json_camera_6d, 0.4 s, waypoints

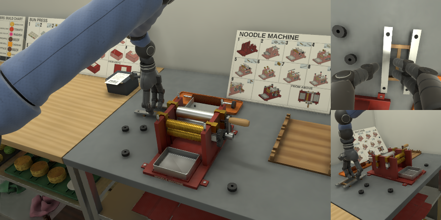R -49 -11 1386, 10 84 53, 39 -52 76, 31, tips 0 -27 176, 15 26 178, -15 26 178. Base. Camera 760, -11 -85 -52
{"arm": {"position": [-0.049, -0.011, 1.386], "rotation": [-0.915, -0.125, 0.382, 0.388, -0.522, 0.759], "gripper": 0.031, "thumb": [0.000, -0.027, 0.176], "index": [0.015, 0.026, 0.178], "middle": [-0.015, 0.026, 0.178]}, "base": [0.000, 0.000, 0.000]}

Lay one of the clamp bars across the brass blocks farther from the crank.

{"arm": {"position": [-0.047, 0.009, 1.397], "rotation": [-0.916, -0.126, 0.382, 0.388, -0.524, 0.758], "gripper": 0.016, "thumb": [0.000, -0.019, 0.176], "index": [0.015, 0.017, 0.178], "middle": [-0.015, 0.017, 0.178]}, "base": [0.000, 0.000, 0.000]}
